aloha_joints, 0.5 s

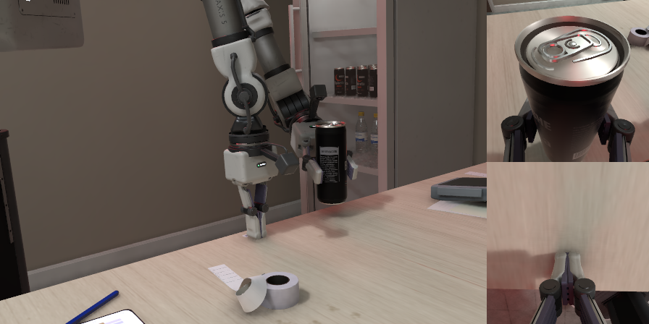R joints 99 -12 86 3 -11 50, 544 -166 14, 2 -1 -100, -66 -75 0, 0. L joints 85 -14 60 117 -53 23, 668 -73 84, 38 -84 -38, -91 -41 0, 50. Torso joints 773. Camera 705 -997 311, -20 96 -21, 98 19 -6
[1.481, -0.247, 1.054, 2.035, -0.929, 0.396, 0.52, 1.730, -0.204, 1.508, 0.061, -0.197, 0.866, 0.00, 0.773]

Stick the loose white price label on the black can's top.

[1.485, -0.248, 1.061, 2.038, -0.931, 0.393, 0.44, 1.726, -0.219, 1.529, 0.067, -0.171, 0.910, 0.00, 0.772]
